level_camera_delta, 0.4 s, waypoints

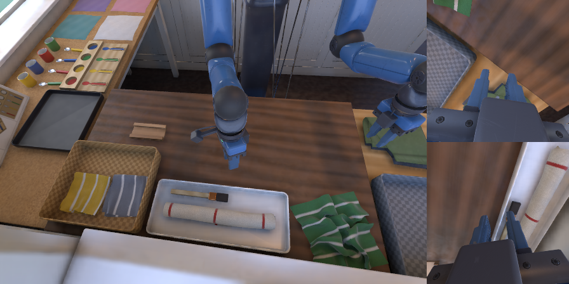R 16 578 257, 1 99 -17, 33 -16 -93, 29. L 464 582 320, 1 99 -14, -32 13 94, 29. Base. Camera 1540, -6 87 49, 100 6 0

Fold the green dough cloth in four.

R501500500 L501501500500500500500 B503516509
